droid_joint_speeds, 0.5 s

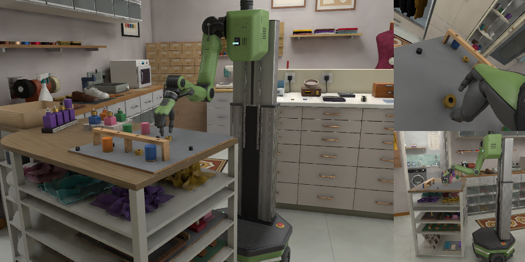R joints 15 1 97 -74 0, 565 -162 929, 0 -1 -100, 100 0 0, 29, tips 15 17 124, 15 77 126, 6 44 74, -10 40 66. Torso joints 825. Base. Camera 1714 593 1260, -86 -46 -24, -47 89 -2

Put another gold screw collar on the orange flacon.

[-0.02, -0.02, -0.11, 0.13, -0.02, 0.70, 0.000, 0.000, 0.000, 0.000, 0.000, 0.000, 0.000, 0.000, 0.000, 0.000, 0.000, 0.000, 0.000, 0.000, 0.000, 0.000]
